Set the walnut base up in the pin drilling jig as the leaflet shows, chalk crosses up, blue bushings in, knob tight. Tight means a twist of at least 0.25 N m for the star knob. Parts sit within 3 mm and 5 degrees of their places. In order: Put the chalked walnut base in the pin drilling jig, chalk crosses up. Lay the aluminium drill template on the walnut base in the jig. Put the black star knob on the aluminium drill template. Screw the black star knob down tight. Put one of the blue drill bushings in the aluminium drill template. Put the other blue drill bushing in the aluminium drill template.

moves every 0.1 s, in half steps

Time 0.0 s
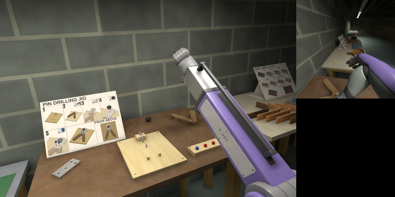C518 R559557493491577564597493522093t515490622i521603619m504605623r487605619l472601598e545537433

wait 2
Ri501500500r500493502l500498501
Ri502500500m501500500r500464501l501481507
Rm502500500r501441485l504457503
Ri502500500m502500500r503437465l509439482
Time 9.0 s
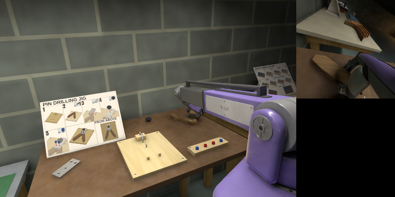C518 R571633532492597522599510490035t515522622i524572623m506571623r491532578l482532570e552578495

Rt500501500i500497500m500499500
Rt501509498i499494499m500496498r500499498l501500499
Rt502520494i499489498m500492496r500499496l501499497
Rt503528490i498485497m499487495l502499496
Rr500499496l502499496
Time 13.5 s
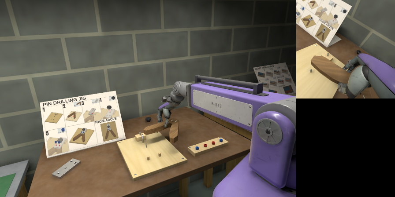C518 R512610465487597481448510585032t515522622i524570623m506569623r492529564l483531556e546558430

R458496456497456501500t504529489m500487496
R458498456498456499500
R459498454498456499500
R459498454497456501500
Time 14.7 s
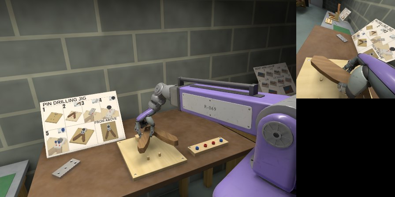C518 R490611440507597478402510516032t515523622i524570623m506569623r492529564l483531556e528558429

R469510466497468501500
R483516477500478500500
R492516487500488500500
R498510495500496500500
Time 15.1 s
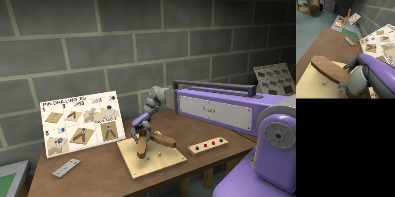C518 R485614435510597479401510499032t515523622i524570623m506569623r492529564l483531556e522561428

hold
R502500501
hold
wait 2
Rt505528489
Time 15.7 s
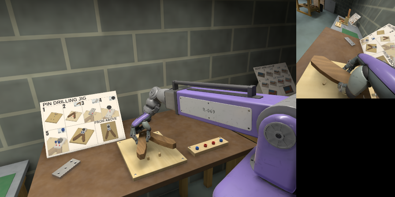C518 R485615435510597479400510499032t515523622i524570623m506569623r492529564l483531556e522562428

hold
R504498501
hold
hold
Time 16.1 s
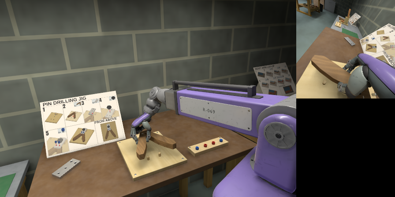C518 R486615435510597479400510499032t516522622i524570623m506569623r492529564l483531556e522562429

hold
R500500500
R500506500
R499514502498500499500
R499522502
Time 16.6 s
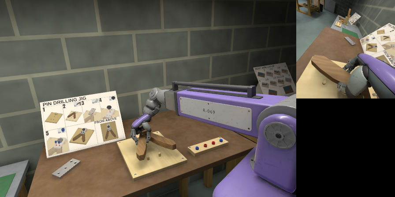C518 R485616435510597478400510499032t516522622i524570623m506569623r492529564l483531556e522563429

R499526502
R500526500
R502524501
R502518501
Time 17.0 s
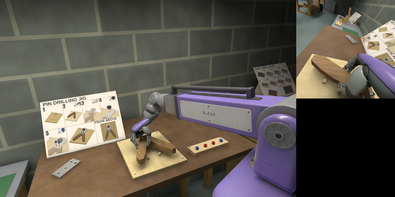C518 R485622435510597478401510499032t516522622i524570623m506569623r492529564l483531556e522568429

R502516501
R503514499
R503516499
R502516501
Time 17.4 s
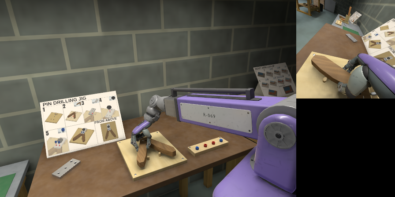C518 R485626435510597478400510499032t516523622i524570623m506569623r492529564l483531556e522571430

R502514501
R502510501
R503504499
hold
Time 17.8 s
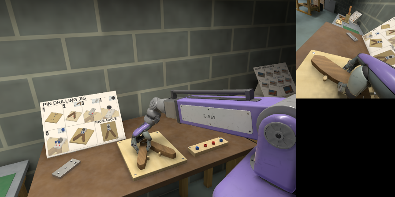C518 R485628435510597478400510499032t516523622i524570623m506569623r492529564l483531556e522573430

hold
R501500498t502522493i498487497m500491497
Rt501508498i499496499m500497499
Rt500499500i500501500m500501500r500499500
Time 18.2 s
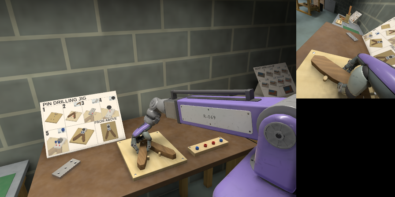C518 R485628435510597478400510499034t515521622i524570623m506570623r492529564l483531556e522573430

R502498501r500499500
Ri500501500m500501500r500500499
Rt500500499i500501500m500501500r500501500
Rt500498500i500503500m500503500
Rt500495500i500507500m500507500r500500503l500499503
Rt500492500i500509500m500509500r500499505l499500505
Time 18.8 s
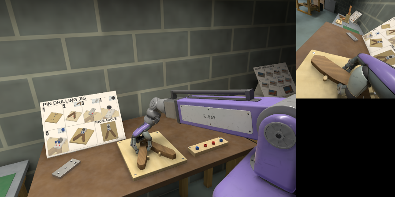C518 R485628435510597478401510499044t515517622i524576623m506575623r492529566l483531558e521573430

Rt500495500r499501509l499501510
Rm500504500r499502508l500501506
Rr499502507l500502507
Rt500501500r499502504l500501502
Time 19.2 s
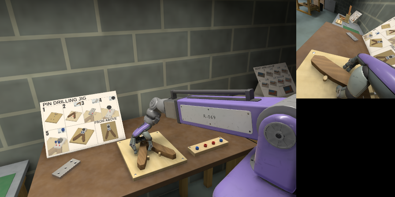C518 R485628435510597478401510499053t515513622i524581623m506581623r491530576l482532566e521573430

Rr500501503l500501505
hold
hold
R502490501
R500480500
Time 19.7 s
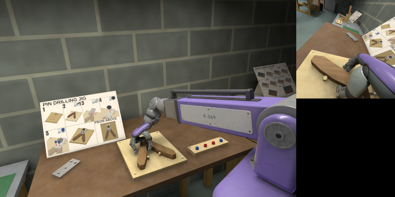C518 R485627435510597478401510499052t515514622i524581623m506581623r492531578l482532570e521572430

R492466497501502503500l500500501
R481458493504504508500t500497500i500502500m500503500
R460460486510506514500t500494500i500506500m500506500
R438470478514508520500t500492500i500508500m500508500
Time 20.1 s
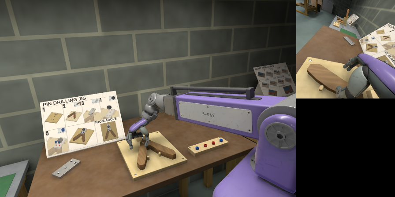C518 R479620434504598482400504502059t515511622i524585623m506585623r492531578l482532570e521567427

R416482473519512524500
R403490468522516529500
R399494467524518529500
R397496466526518530500t500499500
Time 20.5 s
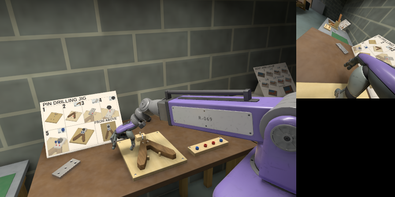C518 R460619428486599496402486512068t515506622i524589623m506589623r492531578l482532570e513568415

R395496466526520530500
R395496468526520530500
R395498472521522524500
R396500476515522518500
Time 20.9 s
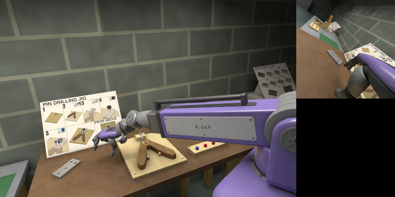C518 R442618424471595512407469520069t515506622i524589623m506589623r492531578l482532570e502573401

R396504483504520506500
R391508490496518494500
R389516495490516482500
R389520497484514473500
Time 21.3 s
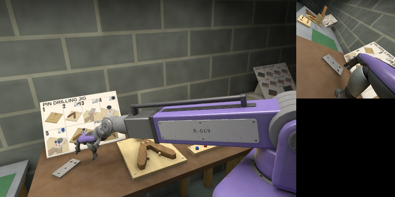C518 R418621421478597514409475533069t515506622i524589623m506589623r492531578l482532570e481575396

R392524498481514470500
R398524500480514472500
R415526500483512477500
R437528499487510483500
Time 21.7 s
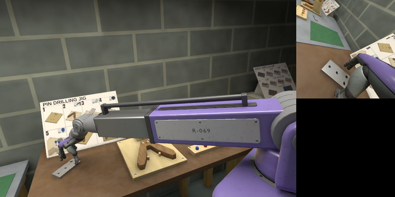C518 R400626420497600502410496543069t515506622i524589623m506589623r492531578l482532570e453573400

R465524498493506491500
R485518499
R498508499498500499500
hold
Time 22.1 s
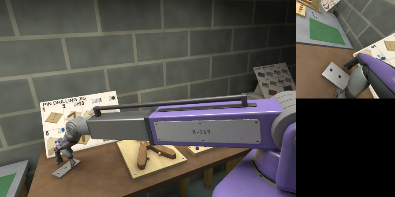C518 R397630420500600500410500544069t515506622i524589623m506589623r492531578l482532570e446575401

hold
R501508503
R499518502t500501500m500498500
R499524502t500504500i500497500m500495500
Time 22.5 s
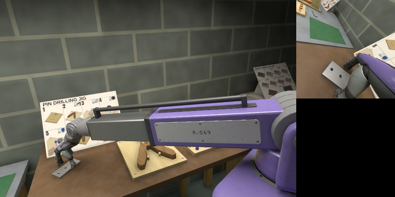C518 R396632420501600500410501544068t515506622i524589623m506588623r492531578l482532570e446577401

R502522501
R502514501t500504500i500496500
Rt500504500i500498500
Rt500512499i499494500m500494499r500499497l501500498
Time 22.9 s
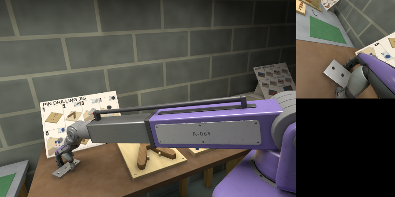C518 R396635420500600500410500544059t515511622i524585623m506584623r492531578l482532570e445580401

Rt501523497i499489501m500488498r500499496l501499496
Rt503535490i498481499m499480495
Rt503534489i499482498m499480495r500499496l502499496
Ri499482498r500499496l502500496
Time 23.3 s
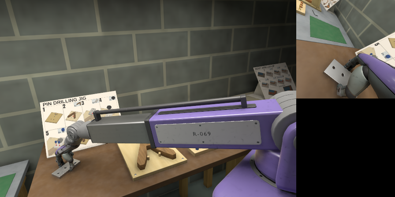C518 R396635420500600500410500544048t516518622i523581623m506580623r492530574l483531565e445580401

Rt503533489i499482498r500499496
Rm500480495r500499496l501499496
Rr500499496l500499496
hold
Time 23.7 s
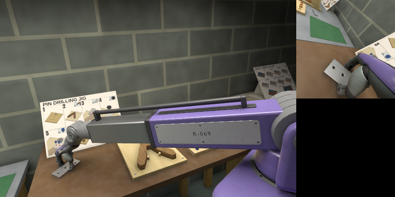C518 R396635420501600500410501544048t516518622i523581623m507580623r492529570l484530560e445580401

Rt502533488r500499496l500500497
Rr500499496
R504492501
R504484501
R508470503500504500500r500500497l500501499
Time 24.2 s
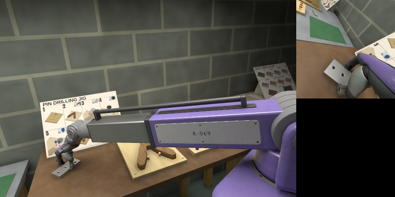C518 R397634421501600500410501544048t515518622i523580623m507580623r492528566l483530558e446579402

R515458505500510500500
R528454510501520503500
R543458517501530503500
R554466521500538500500
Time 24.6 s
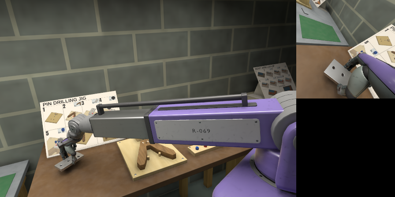C518 R402626423500600500418500557048t515518622i523580623m507580623r492528565l483531556e449573400

R559470525500540500500
R559474525500542500500
R559476525500544500500
R561476526501544498500
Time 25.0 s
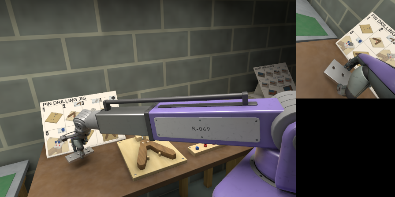C518 R413622428499600500437500578048t515518622i523580623m507580623r492528565l483531556e456569398

R561476526501544498500
R561476526501544498500
R559478525500542500500
R559480525500542500500
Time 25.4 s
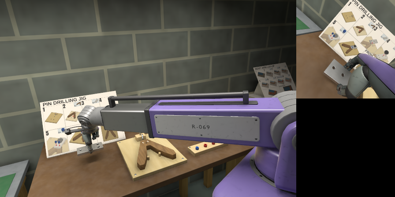C518 R424618433499600500462500592048t515518622i523580623m507580623r492528565l483531556e461566398

R561484526501542498500
R561486526501544498500
R561486526501544498500
R561486526500544500500
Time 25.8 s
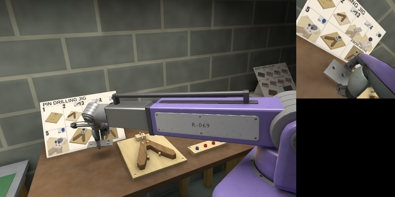C518 R434616437500600500486500599048t515518622i523580623m507580623r492528565l483531556e464563399

R560486523500542500500
R561486526500542500500
R559486525499542497500
R561488526499544497500
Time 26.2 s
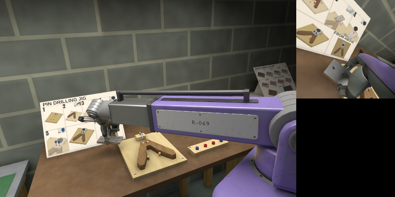C518 R447614443500600499518501598048t515518622i523580623m507580623r492528565l483531556e468562402

R559488525501542498500
R561488526500542500500
R559488525500542500500
R559490525500544500500
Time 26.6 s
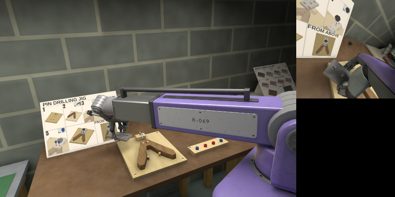C518 R458612448499600500545501589048t515518622i523580623m507580623r492528565l483531556e470560407

R561494526501544498500
R561496526499542497500
R561496526498542499500
R561496526500542500500
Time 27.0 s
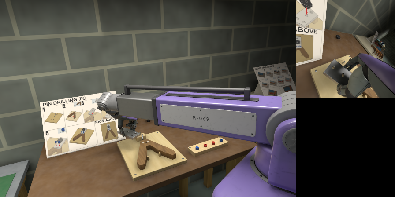C518 R469612453499600499569501573048t515518622i523580623m507580623r492528565l483531556e473560415

R561498526500544500500
R559498525500542500500
R559498525500542500500
R554502521501538498500
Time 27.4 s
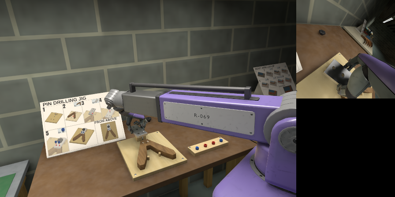C518 R480612458499600500586501550048t515518622i523580623m507580623r492528565l483531556e478560423

R543510517501530498500
R528516512500520500500
R517516506500510500500
R508510503500504500500
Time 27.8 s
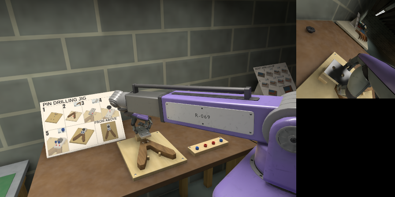C518 R485615460499600500592501539048t515518622i523580623m507580623r492528565l483531556e480562429

hold
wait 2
R503498499
R503500499498502499500
R503504499
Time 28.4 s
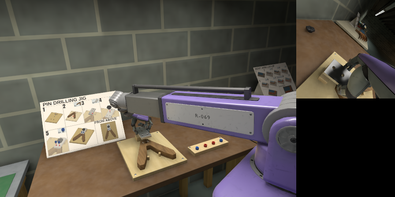C518 R485616460500600500592500539048t515518622i523580623m507580623r492528565l483531556e480563429

R502506501t504533489r500501498
R502510501
R503512499
R503516499
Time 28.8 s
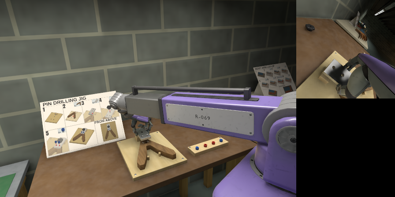C518 R485618460500600499592500538048t516517622i523580623m507580623r492528564l483531556e480565430

R503516499
R502516501
R502516501
R502516501
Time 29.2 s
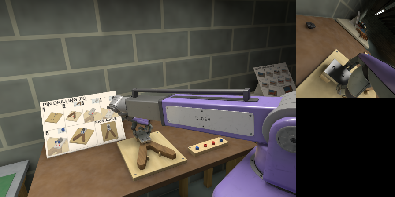C518 R485622460500600499592500538048t516517622i523580623m507580623r492528564l483531556e480568430

R503512499
R503506499
hold
R502498501t502534488m499481495
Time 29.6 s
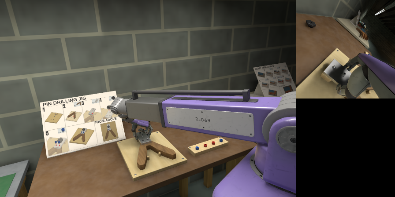C518 R485624460500600499592500538048t516517622i523580623m507580623r492528564l483531556e480570429

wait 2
Rt501518496i500491500m500490498
Rt501500500i501500500m501500500r500500499
Rt500499500i500501500m500501500r500500499
Rr499500500
Rt500500499i499501500m500501500r499500500
Rm500501500r500501500
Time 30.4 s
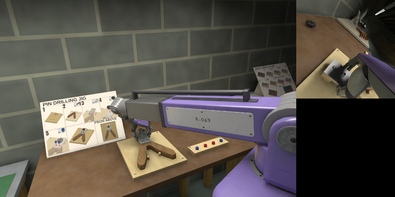C518 R485624460500600499592501538053t516515622i523583623m507582623r492528564l483531556e480570430

Rt500496500i500505500m500505500r500500501l500500501
Rt499489500i500508499m500507500r500501505l500499505
Rt499490501i500508499r499501506l500500509
Rt499495500i500504499m500502500l500501510
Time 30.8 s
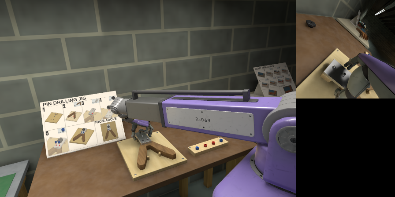C518 R485624460500600499592500538069t515505622i523590622m507589623r492529570l483531562e480570430

Rt499500500i500501500r500500503l500501506
Rt500502500i500499500r500501503l500501504
Ri500498500r500501503
Ri500497500r500501503l500501502
Rr499501503l500501502
Rl500501502
Rr500500502
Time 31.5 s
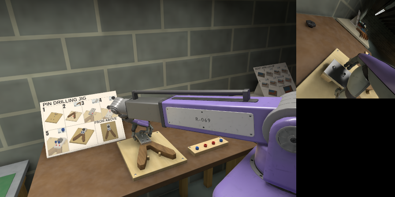C518 R485624460500600499592500538066t515507622i523588622m507588623r491531577l482533568e480570430

Rl500500502
R503490499r500500501
R502480501l500500502
R503466503503498499500
R503458510506494500500t500501500i500496500m500498500
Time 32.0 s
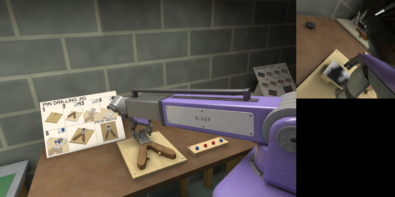C518 R485621460500600499592500538066t515507622i523588622m507588623r491531578l481532570e480567430

R506458519512486502500t500504500m500495500
R507468530516480503500t500508500i500493501m499496500r500500499l501500500
R508482539522474503500t500501500i500498500m500499500
R508488543526470505500t500501500m500499500
